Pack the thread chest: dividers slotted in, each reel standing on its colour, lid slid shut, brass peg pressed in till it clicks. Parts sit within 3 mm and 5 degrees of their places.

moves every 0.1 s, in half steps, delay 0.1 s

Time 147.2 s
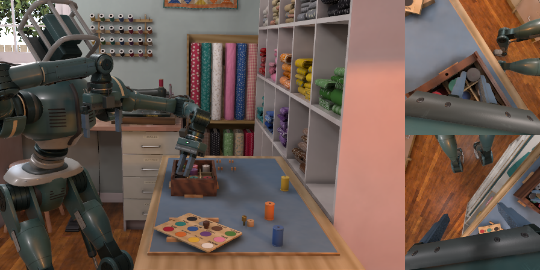C513 R424573588499600500566501575110e369528538 L483620628470590470429500570028e482571718

L500508500
L500504500
L500502500
hold
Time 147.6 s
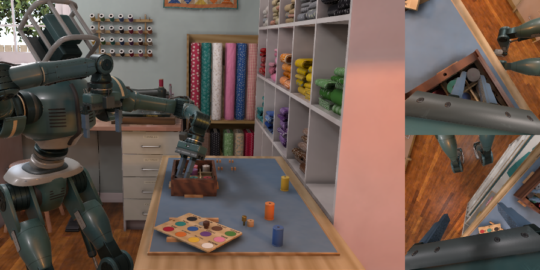C513 R424574588499600500566501575110e369528538 L483622628470590470429500570029e482572718

hold
L500500500500500500510
L500500500500500500505
hold
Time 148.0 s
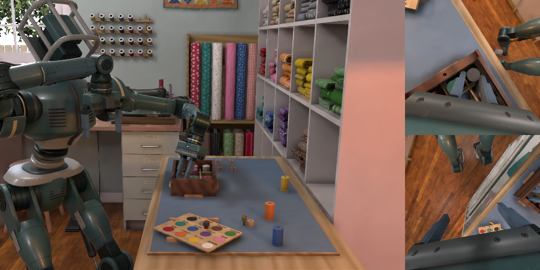C513 R424573588499600500566501575110e369528538 L483622628470590470429500570034e482572718

hold
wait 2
L500484500
L500468500
L500450500
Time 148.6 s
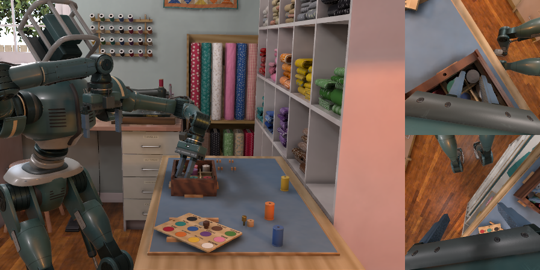C513 R424574588499600500566501575110e369528538 L483621628470590470429500570034e482572718

L500440500
L500428500
L500426500
L500434500
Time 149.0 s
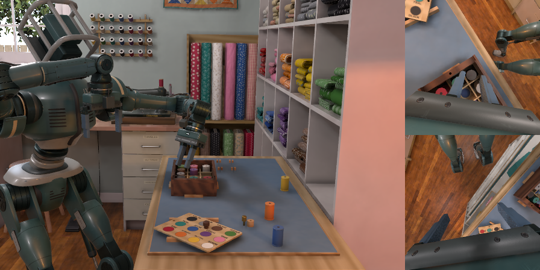C513 R424574588499600500566501575110e369528538 L483609628470591470429500570034e483568718

L500450500
L500472500
hold
hold
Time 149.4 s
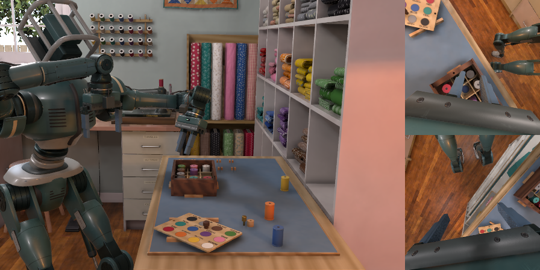C513 R424573588499600500566501575110e369528538 L483598628470591470429500570034e484566716

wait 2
B501499500
B503497500
B507493500
B512487500
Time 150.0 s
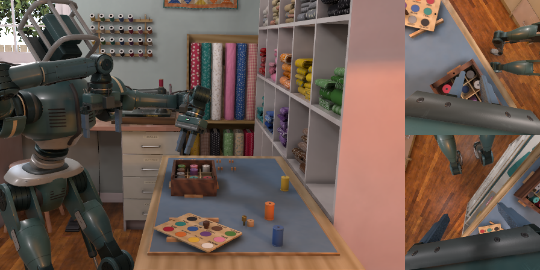C513 R424573587499600500566501575110e369528537 L483598627470591470429500570034e484566716

B517481500
B522476501
B526472501
B529469500
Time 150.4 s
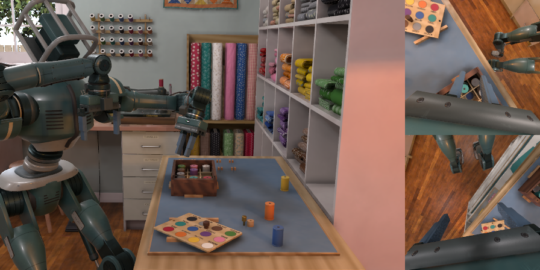C513 R424573577499600500566501575110e370528527 L484598617470591470429500570034e484566706

B531466500
B532464501
B533463501
B534463500
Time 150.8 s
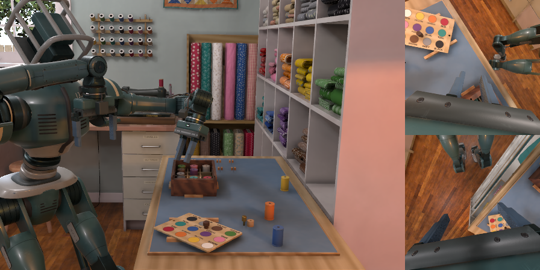C513 R425573558499600500566501576110e370528508 L484598598470591470429500570034e484566687

B533464500
B532466501
B530468501
B527471500
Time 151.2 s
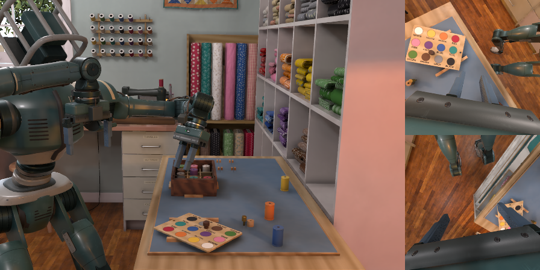C513 R426574537499600500565501576110e371528487 L485598577470591470428500570034e485566666

B523475500
B519479500
B515484500
B510489500
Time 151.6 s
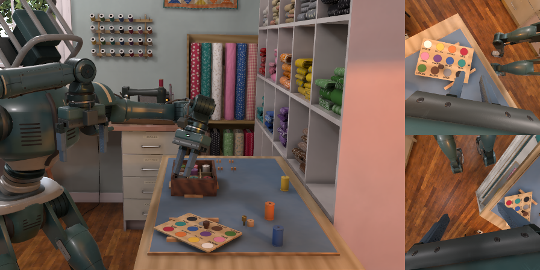C513 R426574522499600500565501576110e372528472 L485598562470591470428500570034e485566651

B505495500
hold
hold
hold
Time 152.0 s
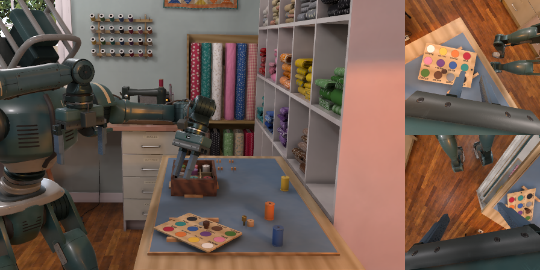C513 R426574518499600500565501576110e372528468 L486598558470591470428500570034e485566647

hold
L511496494500504494510
L527494487501508487500
L541498478501512481500
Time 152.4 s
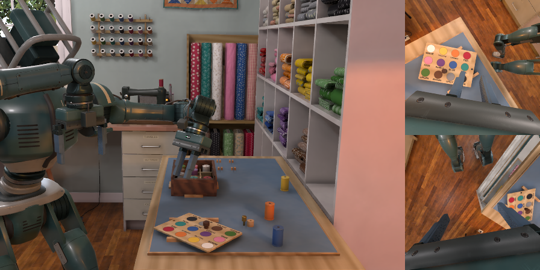C513 R426573518499600500565501576110e372528468 L486598558472591470429501571034e486566646

L554506474503516477500
L561510471504518474500
L566514470506520470500
L568514469506522470500
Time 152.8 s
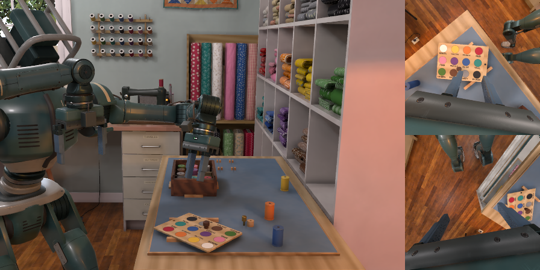C513 R426573518499600500565501576110e372528468 L497598553483595474438510578044e488566638

L568516469506522470500
L568516469507522471500
L569516467510522470500
L569518467510522470500
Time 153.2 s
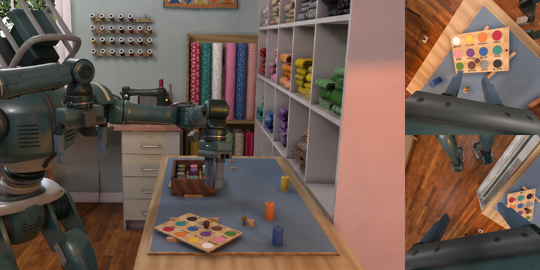C513 R426573518499600500565501576110e372528468 L511601546500598480455518587044e490565628

L568518469509522471500
L568516469511522472500
L568518469513522473500
L567518469513520473500
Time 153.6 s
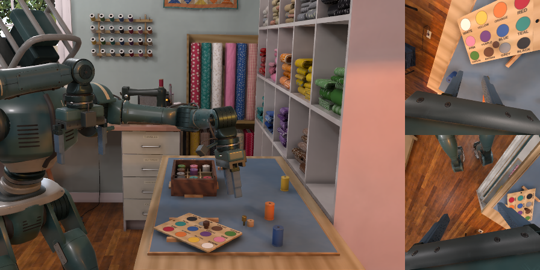C513 R426573518499600500565501576110e372528468 L526605538518597486474519595044e491565617

L567518467514520471500
L569520467516522472500
L567522469517522474500
L561520471516518476500
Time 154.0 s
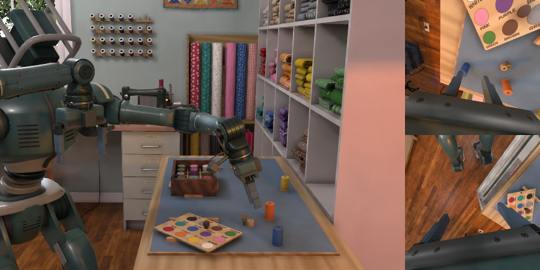C513 R426573518499600500565501576110e372528468 L540609531535593492493512599044e490564605

L554518474513514479500
L540516481510512485500
L526516489506508490500
L513510494502504494500
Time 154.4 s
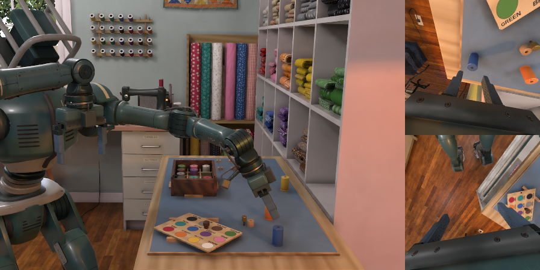C513 R426573518499600500565501576110e372528468 L552613526548588496505502600044e487564593

hold
hold
hold
hold
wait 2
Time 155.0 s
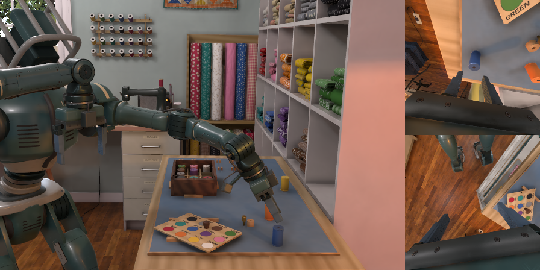C513 R426573518499600500565501576110e372528468 L553614525550586496507501600044e486565592

L497500501
hold
hold
hold
L503516499
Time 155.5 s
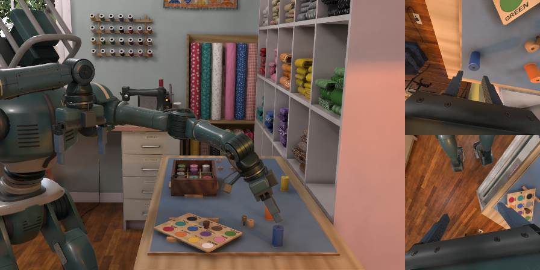C513 R426573518499600500565501576110e372528468 L553614525550587496507501600044e486565592

L503532499
L500540500
L498536499
L498526499
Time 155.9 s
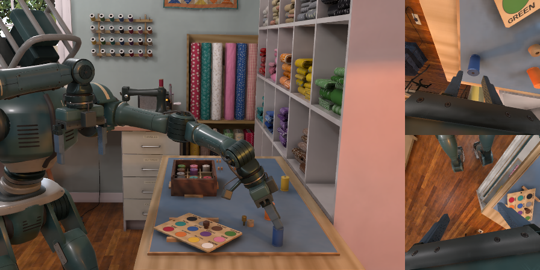C513 R426574518499600500565501576110e372528468 L553620525550587496507501600044e486567591

L500518500
L500510500
L500504500
hold
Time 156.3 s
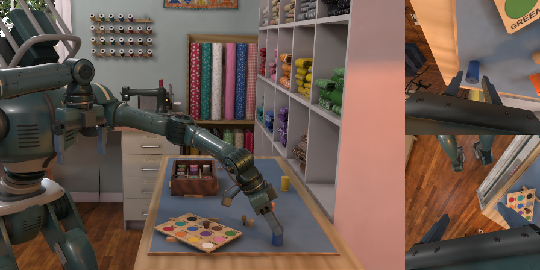C513 R426573518499600500565501576110e372528468 L553624525550587496507501600044e485569591

hold
L500500500500500500460
L500500500500500500460
L500500500500500500460
hold
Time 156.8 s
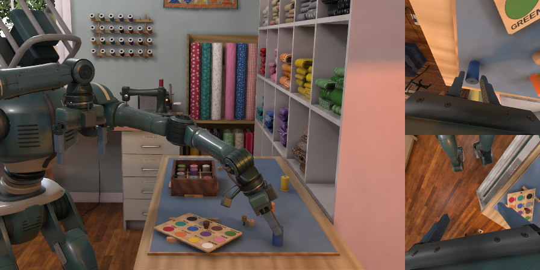C513 R426573518499600500565501576110e372528468 L553624525550587496507501600031e485569591

hold
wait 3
L500466500
L500434500
L500418500
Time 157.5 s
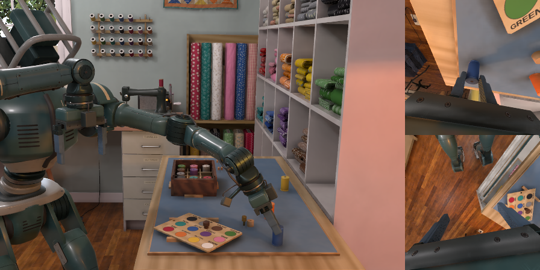C513 R426574518499600500565501576110e372528468 L553622525550587496507501600029e486568591

L500422500
L500422500
L500420500
L500420500
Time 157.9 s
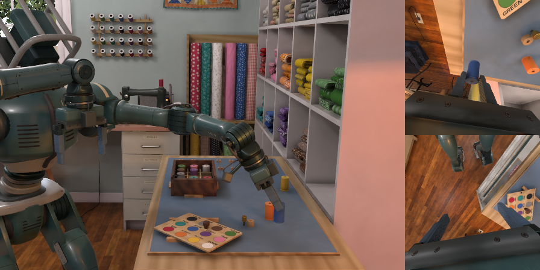C513 R426574518499600500565501576110e372528468 L553605525550586496507501600029e487560592

L500428500
L500456500
L500484500
hold
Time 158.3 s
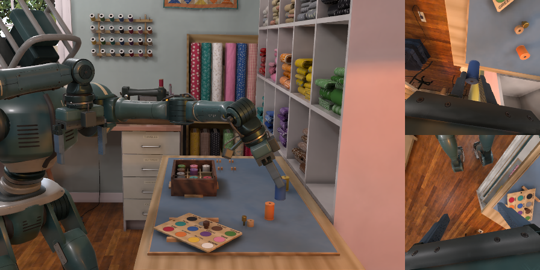C513 R426573518499600500565501576110e372528468 L553590525550586496507500600029e486553591

hold
L491496518500496500500
L478492539499492502500
L468494565499486502500
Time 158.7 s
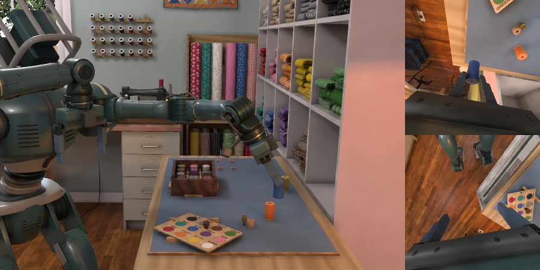C513 R426574518499600500565501576110e372528468 L552590528550586497505500600029e487553593

L458500578500482504500
L452506593500478504500
L447506599500478504500
L446508603500478504500
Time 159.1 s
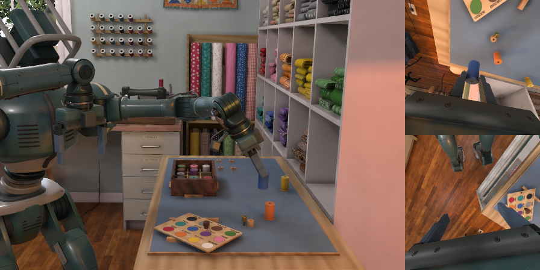C513 R426574518499600500565501576110e372528468 L543590545549587503492501600029e491554611

L443510604500476504500
L444512602500476504500
L444512602500476504500
L446512603501476503500
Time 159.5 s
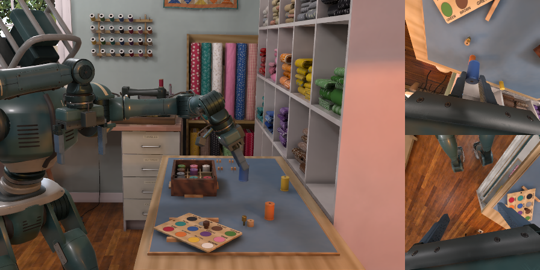C513 R426574518499600500565501576110e372528468 L531592567546588510476501597029e490556632

L446512603501476503500
L444512602501476503500
L444512602502476501500
L446514603502478501500
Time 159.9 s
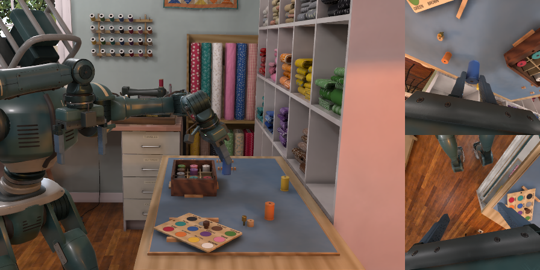C513 R426574518499600500565501576110e372528468 L520594589543589518460501592029e484557650

L446514603502476501500
L444514602502476501500
L445514601503478499500
L446516601503478499500
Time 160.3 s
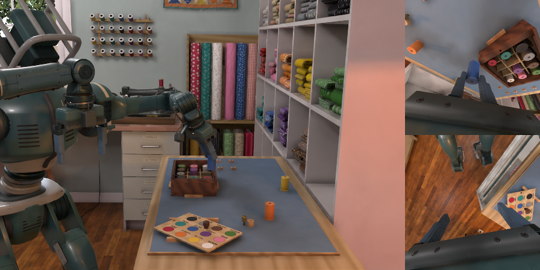C513 R426574518499600500565501576110e372528468 L509597611539588526445500584029e473558668

L446516601503478499500
L450516592503480499500
L458516578503482497500e424496549
L469514556501486498500e442500531
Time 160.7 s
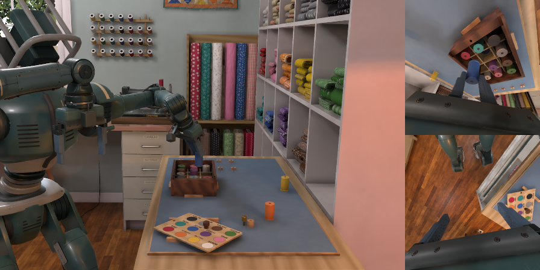C513 R426573518499600500565501576110e372528468 L498601631536587533433500574029e456556684

L481512537501492498500e460502519
L490508520500496500500e480500507
Le492498503
hold
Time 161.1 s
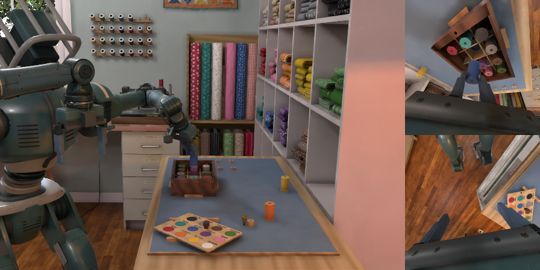C513 R426573518499600500565501576110e372528468 L494603638535587535429500570029e446556689

hold
L502516501
L502532501
L502546501
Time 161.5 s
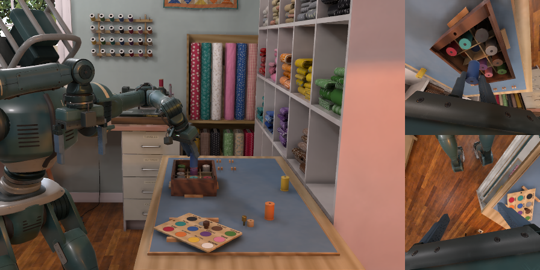C513 R426574518499600500565501576110e372528468 L495605638535587535429500570029e446555689

L500552500
L500554500
L500550500
L500542500
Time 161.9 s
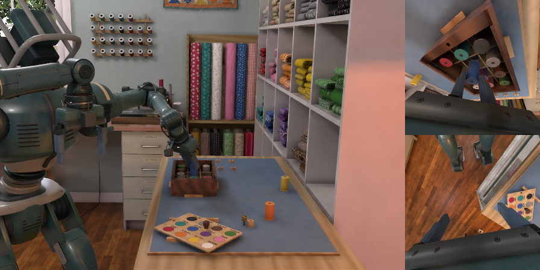C513 R426573518499600500565501576110e372528468 L495616638535587535429500570029e447554688

L500532500
L500522500
L498516499
hold
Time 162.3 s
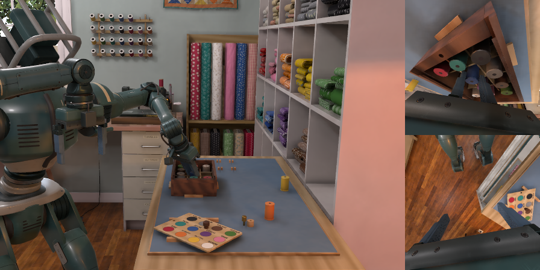C513 R426573518499600500565501576110e372528468 L495622638535587535429500570029e449554687

L500504500
L500502500
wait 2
L500500500500500500510
L500500500500500500507
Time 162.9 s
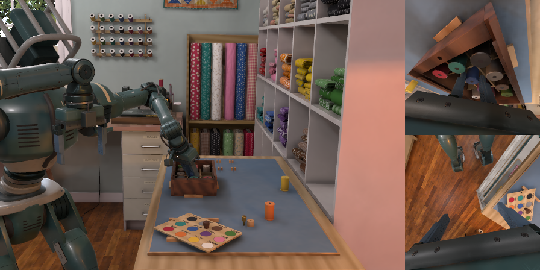C513 R426573518499600500565501576110e372528468 L495623638535587535429500570029e450554687

hold
hold
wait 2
L498478499e492506503
L496456499499500502500e484508509
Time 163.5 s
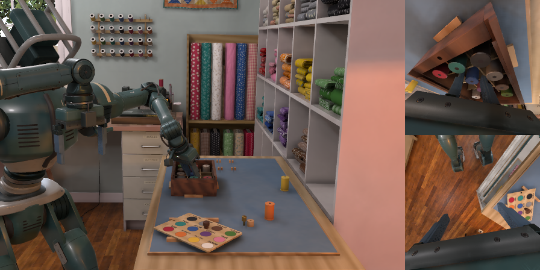C513 R426573518499600500565501576110e372528468 L495623638535587535429500570036e450554687

L492450493493500508500
L485456483483500515500
L481470477478500522500
L477484476475500524500
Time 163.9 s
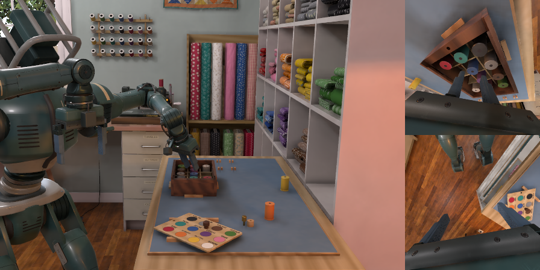C513 R426573518499600500565501576110e372528468 L493614636530591530429500571036e446555689

L476492473472500526500
L476496475472500526500
L479498477476500523500
L482500480479500520500
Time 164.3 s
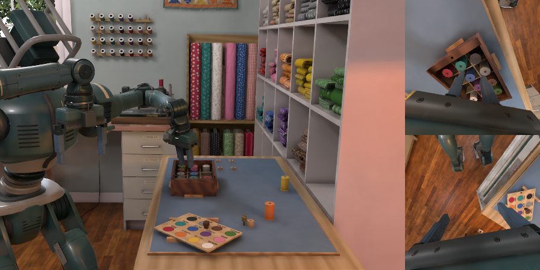C513 R426573518499600500565501576110e372528468 L488611631512599512429500571036e443556690

L485502483485500516500
L489504489490500509500
L495504496496500505500
hold
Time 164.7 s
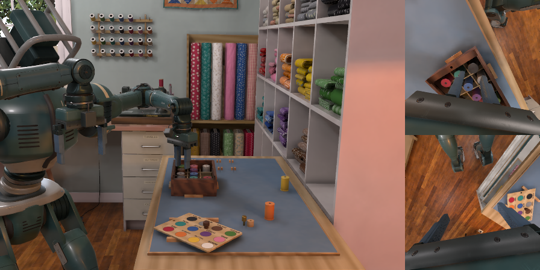C513 R426573518499600500565501576110e372528468 L484612628501600500429500571036e442556691

L500500500
hold
L500502500
L500512500
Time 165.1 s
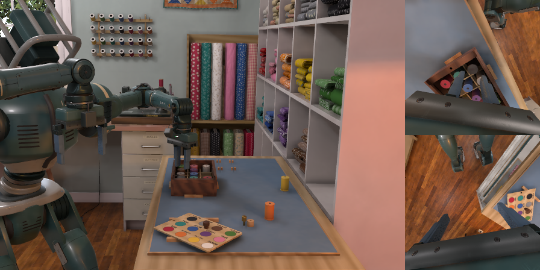C513 R426573518499600500565501576110e372528468 L484612628500600500429500571036e442556690

L500524500e499504502
L500530500e499506504
L500530500
L500530500
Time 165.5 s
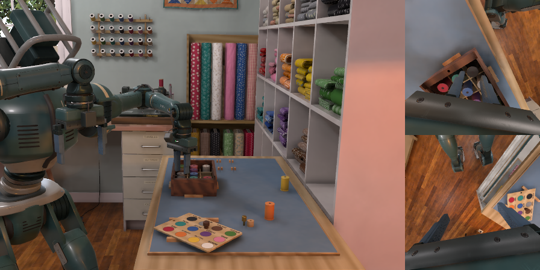C513 R426573518499600500565501576110e372528468 L484617628500600500429500571036e442557690

L500528500
L500522500
L500516500
L500510500
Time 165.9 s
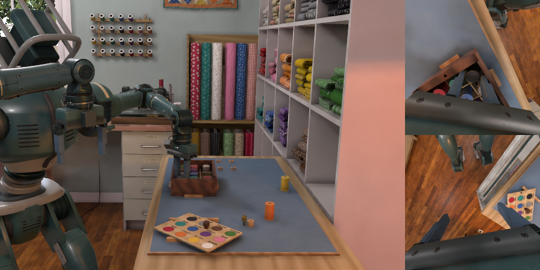C513 R426574518499600500565501576110e372528468 L484622628500600500429500571036e443556690

L500506500
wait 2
L500500500
hold
L500500500498500499464
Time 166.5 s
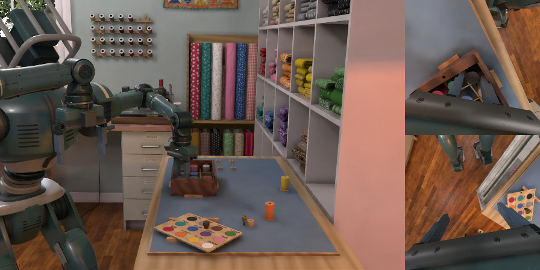C513 R426573518499600500565501576110e372528468 L484623628500600500429500571036e443556690

hold
L500500500
hold
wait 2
L500498500
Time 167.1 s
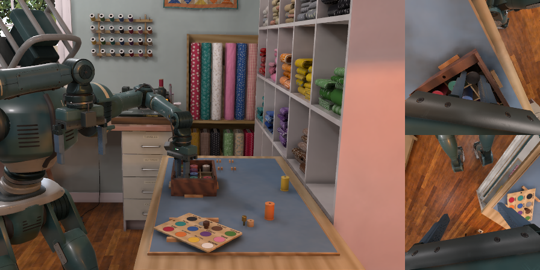C513 R426573518499600500565501576110e372528468 L484623628500600499429500571029e443556690

L500496500
L497496497
L495498496
L495502496
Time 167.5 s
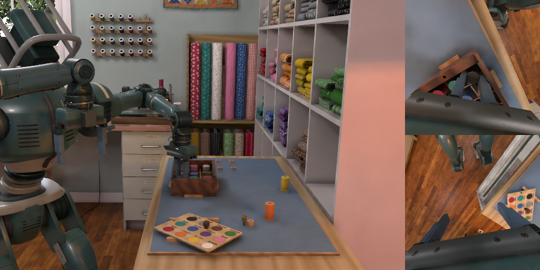C513 R426573518499600500565501576110e372528468 L484623627500600499429501571029e443556690

L499504497
hold
L500502500
hold
hold
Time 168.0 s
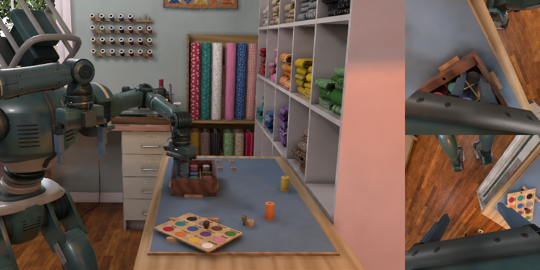C513 R426573518499600500565501576110e372528468 L483623627500600499429500571029e443556690

L500500500500500500510
L500500500500500500504
hold
hold
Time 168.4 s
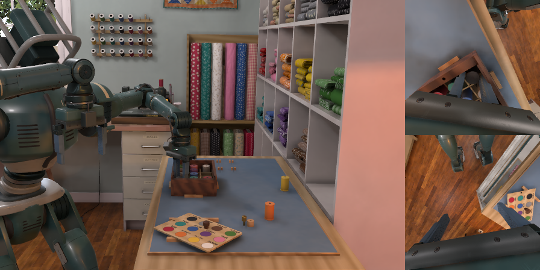C513 R426573518499600500565501576110e372528468 L483623627500600499429500571033e443556690

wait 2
L500486500
L500468500
L499454497
L504448495
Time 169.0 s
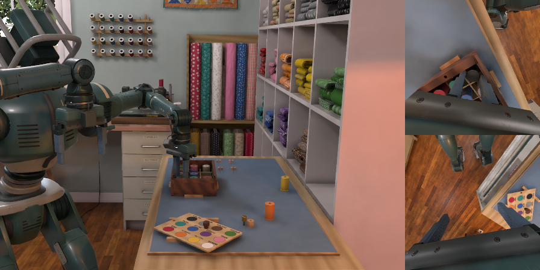C513 R426573518499600500565501576110e372528468 L483620627500600499429501571033e443556690

L529458477501504498500
L557472456501508496500
L576486440503510497500
L584494435504510495500
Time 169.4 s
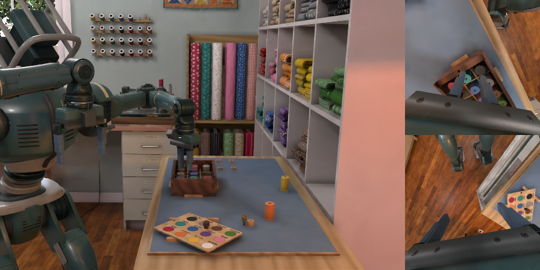C513 R426573518499600500565501576110e372528468 L489611622502600500431501573033e450556687

L586498431502510494500
L586498431502512494500
L587500434502512494500
L587502434503512493500e567504425
